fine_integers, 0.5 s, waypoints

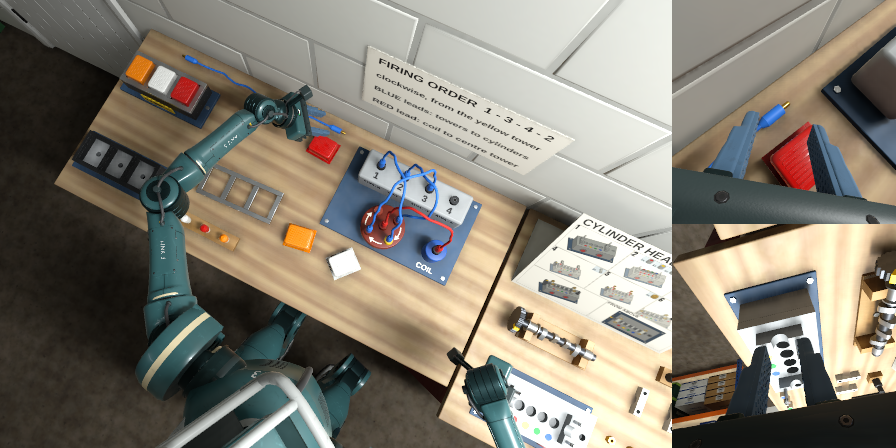R 380 -347 179, 9 -40 -91, 98 20 1, 25. L 646 369 89, 51 -44 -74, -64 -77 1, 45. Base. Camera 305 39 1236, 13 11 -99, 63 -78 -1
37997,-34665,17929,17575,21534,-3700,2537,64600,36930,8892,25496,-9204,9887,4463,0,0,0

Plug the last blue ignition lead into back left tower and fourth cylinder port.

38008,-34669,17919,17575,21536,-3700,2536,68585,35573,3156,26319,-8979,8951,4763,9,18,-2
